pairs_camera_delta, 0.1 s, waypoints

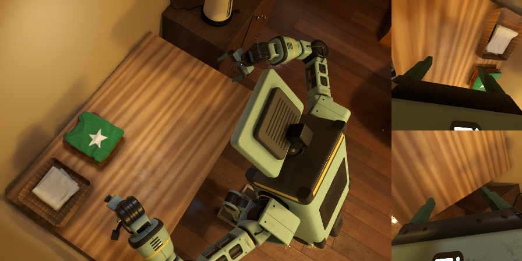R 151 -290 1497, -61 20 77, -58 -78 -25, 110. L -278 289 1162, -36 19 91, -77 -62 -17, 110. Base. Camera 1412, 10 -37 -92

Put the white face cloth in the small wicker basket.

R: position x=-3 y=+0 z=+2 rotation rx=+0.0 ry=+0.1 rz=-0.1 | L: position x=-4 y=-1 z=+2 rotation rx=-0.5 ry=+0.7 rz=-0.3 | base forward=-2 left=+0 turn_left=+0.0
